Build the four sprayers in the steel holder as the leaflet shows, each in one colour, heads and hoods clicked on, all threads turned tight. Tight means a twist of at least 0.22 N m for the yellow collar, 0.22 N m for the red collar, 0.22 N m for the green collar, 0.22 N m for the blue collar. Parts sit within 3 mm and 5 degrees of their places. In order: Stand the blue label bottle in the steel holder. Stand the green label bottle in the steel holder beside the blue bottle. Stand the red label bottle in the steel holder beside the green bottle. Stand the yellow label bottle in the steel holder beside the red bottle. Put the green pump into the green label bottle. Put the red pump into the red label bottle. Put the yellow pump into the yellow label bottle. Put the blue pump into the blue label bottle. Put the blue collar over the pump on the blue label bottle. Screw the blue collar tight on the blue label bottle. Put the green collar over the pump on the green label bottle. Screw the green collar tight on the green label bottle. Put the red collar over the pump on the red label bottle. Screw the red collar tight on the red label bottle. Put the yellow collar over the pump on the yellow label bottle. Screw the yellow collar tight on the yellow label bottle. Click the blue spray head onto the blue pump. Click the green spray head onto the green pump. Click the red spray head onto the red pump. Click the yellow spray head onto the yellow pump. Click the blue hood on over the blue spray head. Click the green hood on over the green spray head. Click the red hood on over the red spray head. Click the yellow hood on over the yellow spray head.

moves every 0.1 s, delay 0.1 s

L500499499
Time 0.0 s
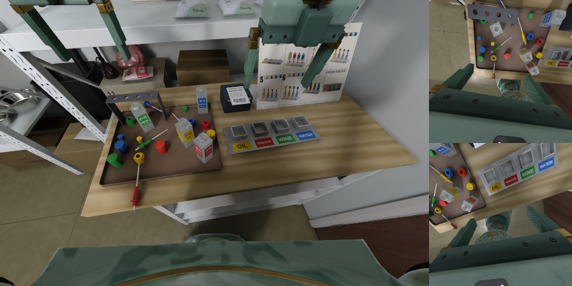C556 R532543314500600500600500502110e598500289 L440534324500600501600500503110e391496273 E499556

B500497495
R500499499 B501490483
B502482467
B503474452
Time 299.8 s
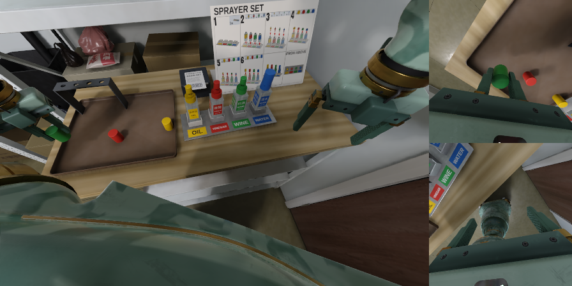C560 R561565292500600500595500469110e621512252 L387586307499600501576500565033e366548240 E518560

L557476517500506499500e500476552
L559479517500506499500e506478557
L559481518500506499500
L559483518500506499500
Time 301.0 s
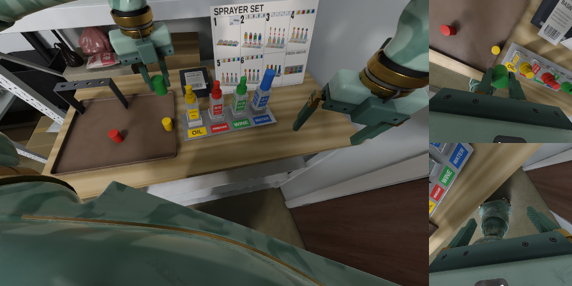C560 R561565293500600500595500469110e620513252 L465564332499600500591501542032e398520310 E518560

L561494520501506499500
L561496520501506499500
L562497519501506499500
L561499519502506499500
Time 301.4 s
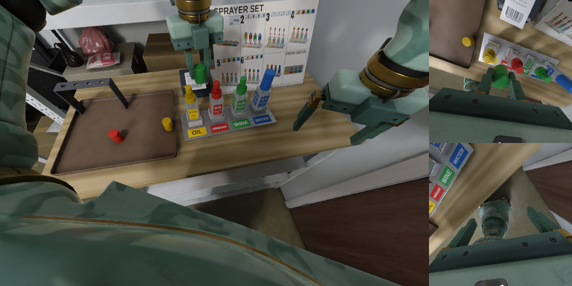C560 R561565293500600500595500469110e620513252 L492562341499600499594501533032e424516321 E518560

L557501518502505499500
L545504514501504499500
L531506510502503499500
L517506507
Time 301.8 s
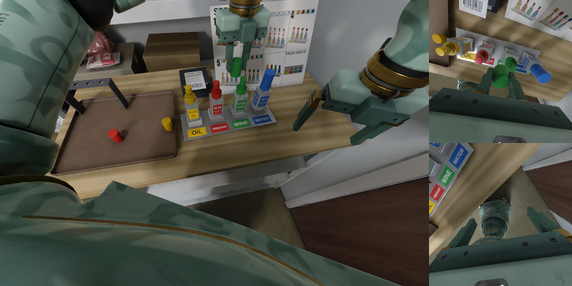C560 R561565293500600500595500469110e620513252 L516562348499600499597501526032e450517323 E518560

L508505504
L503502502
hold
L500500500
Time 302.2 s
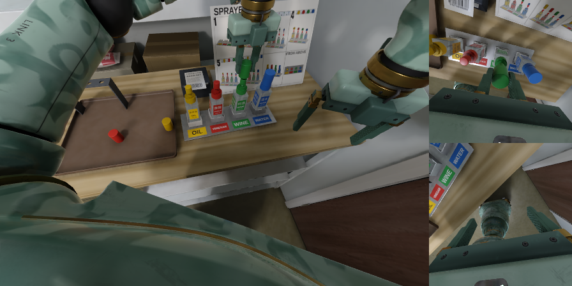C560 R561565293500600500595500469110e620513252 L522565350500600501597500525033e455519323 E518560

hold
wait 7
L500503499499500500500
L501508498
L501515498
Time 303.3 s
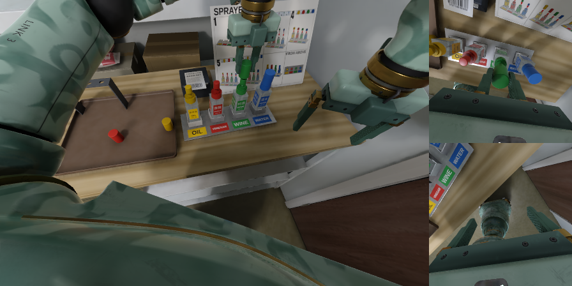C560 R561565293500600500595500469110e620513252 L522565350500600500597500525033e455519323 E518560

L500518499
L499516500
L499512500
L500510499
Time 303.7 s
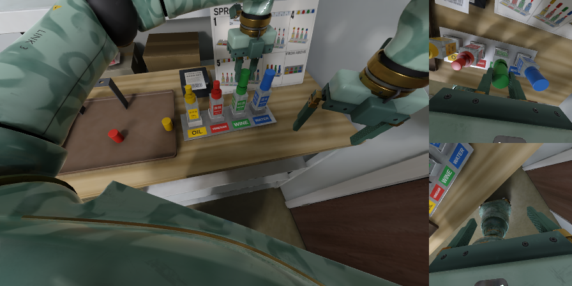C560 R561565293500600500595500469110e620513252 L522573350500600500597500524033e455524324 E518560

L500509499
L500507500
L500509499
hold
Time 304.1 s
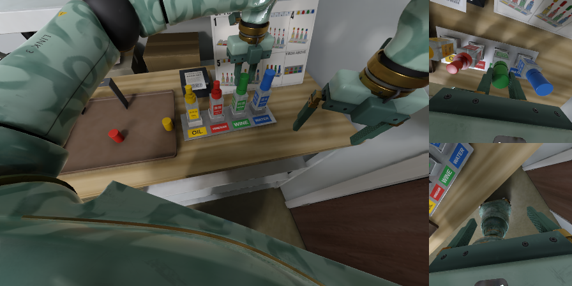C560 R561565293500600500595500469110e621513252 L522575350500600500597500525033e455525324 E518560

L500507500
L500503500
L500498499e498503500
L500495499
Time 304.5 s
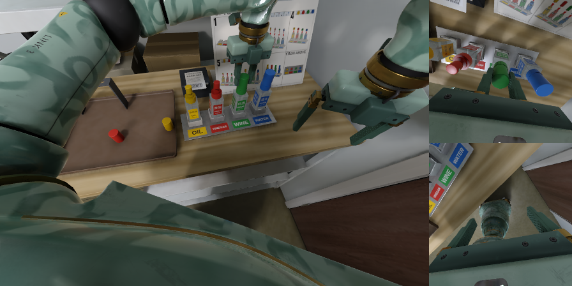C560 R561566293500600500595500469110e621513252 L522575350500600500597500525033e455525324 E518560

L500493499
hold
hold
hold
